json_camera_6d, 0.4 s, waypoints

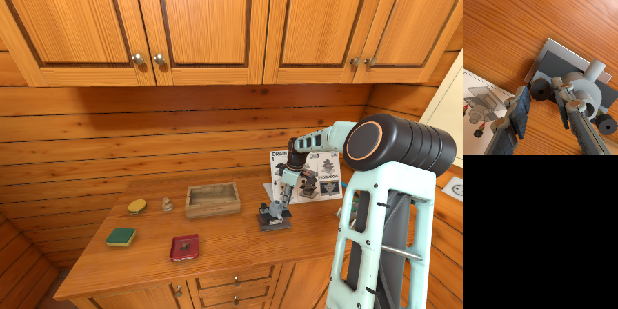R 257 212 726, 0 87 49, -58 40 -71, 33. Base. Camera 661, 0 -88 -48
{"arm": {"position": [0.257, 0.212, 0.726], "rotation": [0.814, 0.285, -0.506, -0.581, 0.397, -0.710], "gripper": 0.033}, "base": [0.000, 0.000, 0.000]}

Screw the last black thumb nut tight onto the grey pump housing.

{"arm": {"position": [0.258, 0.214, 0.726], "rotation": [0.971, -0.114, 0.212, 0.240, 0.474, -0.847], "gripper": 0.033}, "base": [0.000, 0.000, 0.000]}
